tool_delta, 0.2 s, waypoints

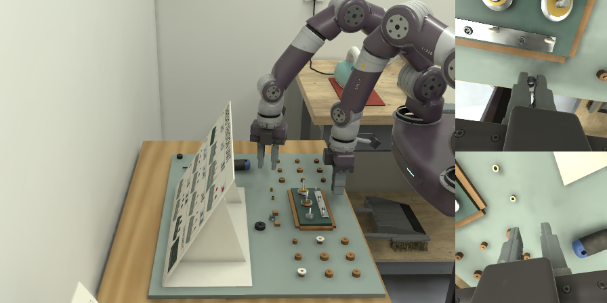R 115 702 1349, 0 100 0, -97 0 25, 26. L 300 733 1264, -1 100 1, -1 -1 100, 11. Base. Camera 781, 0 44 90, 100 0 0

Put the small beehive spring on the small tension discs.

R501500500500500501500 L555434475501500499497 B500500500
